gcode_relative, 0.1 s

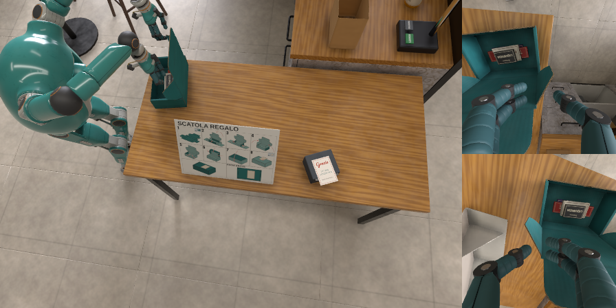R 541 -117 264, 21 -3 -98, -10 99 -6, 21, tips 0 -20 143, 12 18 145, -12 18 145. L 557 127 258, 22 -4 -97, 24 97 2, 41, tips 0 31 145, 12 -27 146, -12 -27 147. Base. Camera 848 -891 1364, -4 34 -94, 99 -11 -8

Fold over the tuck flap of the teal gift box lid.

T1 G91 G1 X-3.7 Y-0.6 Z12.6 A-1.5 B0.1 C7.0 S35.6
T2 G91 G1 X2.0 Y11.8 Z3.2 A0.4 B-0.1 C-7.6 S38.4
